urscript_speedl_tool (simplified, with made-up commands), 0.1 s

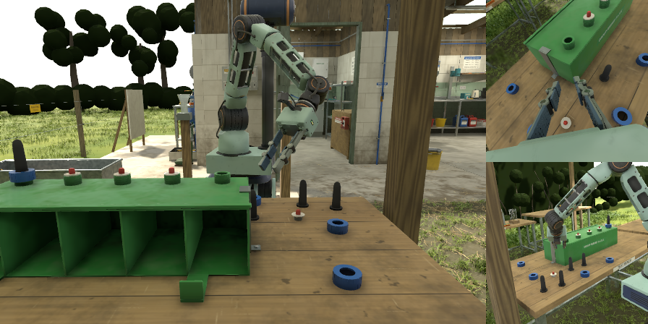R 74 184 823, -52 66 -55, -72 0 69, 34. Base. Camera 350, 0 21 98, 100 1 0

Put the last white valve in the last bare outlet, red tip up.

speedl(in_tool([-0.250, -0.099, -0.056, -0.17, -0.09, 0.17]), a=5)
rq_move(192)
set_base([0.000, 0.000, 0.00])
